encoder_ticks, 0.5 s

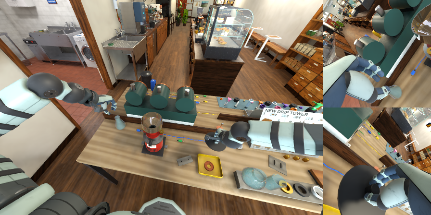R joints 121 38 39 119 51 30 -2, 498 -239 985, 1 0 -100, 96 -27 1, 16, tips 13 24 104, 20 51 105, 5 53 105, -8 36 47. L joints 138 74 65 116 73 -2 -57, 464 333 1159, -1 0 -100, -98 17 1, 20, tips 13 -23 104, 20 -55 105, 5 -55 105, -8 -34 55. Torso joints 826. Base. Head 10 45. Camera 135 15 1562, 69 12 -71, 17 -98 0
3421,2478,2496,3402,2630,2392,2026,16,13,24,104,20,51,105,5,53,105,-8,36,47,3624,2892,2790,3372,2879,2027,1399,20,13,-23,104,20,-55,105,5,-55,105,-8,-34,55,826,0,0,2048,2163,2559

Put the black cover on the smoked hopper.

3507,2342,2630,3421,2709,2248,2083,1,15,47,95,18,41,101,5,40,100,-8,36,47,3623,2893,2790,3374,2878,2029,1400,20,13,-23,104,19,-56,105,5,-56,105,-8,-34,55,827,0,0,2048,2163,2559
